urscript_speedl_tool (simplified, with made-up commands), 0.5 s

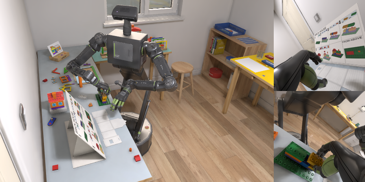R -224 1031 1461, 0 100 0, 94 0 34, 26, tips 15 26 124, 24 67 125, 6 67 125, -10 42 56, -22 41 51. L -125 996 1243, -36 82 -45, 26 55 79, 54, tips 15 -12 124, 23 -81 126, 7 -81 125, -10 -40 66, -21 -39 59. Base. Camera 1109, 2 56 83, 100 -3 0

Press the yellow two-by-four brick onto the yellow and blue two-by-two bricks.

right: speedl(in_tool([0.011, -0.003, 0.007, -0.01, -0.01, 0.00]), a=5)
right: rq_move(225)
right: set_thumb([0.000, 0.000, 0.000])
right: set_index([0.000, 0.000, 0.000])
right: set_middle([0.000, 0.000, 0.000])
right: set_ring([0.000, 0.000, 0.000])
right: set_little([0.000, 0.000, 0.000])
left: speedl(in_tool([0.000, 0.000, 0.000, 0.00, 0.00, 0.00]), a=5)
left: rq_move(111)
left: set_thumb([0.000, 0.000, 0.000])
left: set_index([0.000, 0.000, 0.000])
left: set_middle([0.000, 0.000, 0.000])
left: set_ring([0.000, 0.000, 0.000])
left: set_little([0.000, 0.000, 0.000])
set_base([0.000, 0.000, 0.000])
